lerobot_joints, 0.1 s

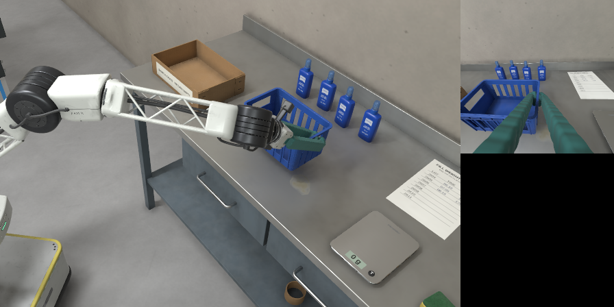R joints 1 44 51 50 58 120, 1299 240 1027, 48 64 -60, 71 -68 -16, 2. Torso joints 183. Camera 1118 -842 1947, -5 73 -68, 99 11 4
{"j1.pos": 1.2, "j2.pos": 44.2, "j3.pos": 51.5, "j4.pos": 49.8, "j5.pos": 58.4, "j6.pos": 119.8, "grip.pos": 1, "t1.pos": 183.3}

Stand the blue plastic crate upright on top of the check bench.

{"j1.pos": 2.1, "j2.pos": 45.8, "j3.pos": 50.4, "j4.pos": 50.5, "j5.pos": 58.3, "j6.pos": 119.0, "grip.pos": 0, "t1.pos": 183.5}
